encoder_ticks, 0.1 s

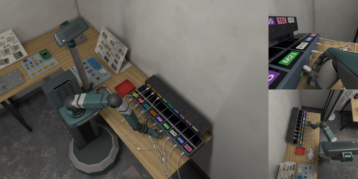R joints -40 64 100 -38 57, 528 442 19, 3 68 -73, 100 -3 0, 0, tips 17 37 106, 18 56 109, 6 44 64. Torso joints 711. Base. Camera 997 -148 1703, -46 34 -82, 63 77 -3
1591,2773,3187,1613,2698,0,17,37,106,18,56,109,6,44,64,711,0,0,2048

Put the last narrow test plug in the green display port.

1590,2773,3184,1615,2696,0,20,55,95,23,37,96,6,45,63,711,0,0,2048
